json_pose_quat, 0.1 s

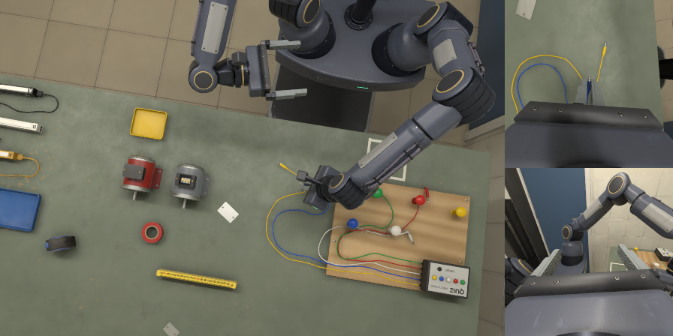R 290 -159 1152, -30 95 -7, 95 30 5, 110. L 528 -64 907, -8 -34 -94, -97 24 0, 6. Base. Camera 674 -182 2056, -14 -4 -99, -21 98 -1
{"right": {"position": [0.290, -0.159, 1.152], "rotation": [0.541, -0.418, -0.600, -0.416], "gripper": 0.110}, "left": {"position": [0.528, -0.064, 0.907], "rotation": [0.139, 0.605, -0.776, 0.109], "gripper": 0.006}, "base": [0.000, 0.000, 0.000]}

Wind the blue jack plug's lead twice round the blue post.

{"right": {"position": [0.290, -0.159, 1.151], "rotation": [0.540, -0.418, -0.600, -0.416]}, "left": {"position": [0.568, -0.026, 0.898], "rotation": [0.146, 0.659, -0.726, 0.130], "gripper": 0.000}}
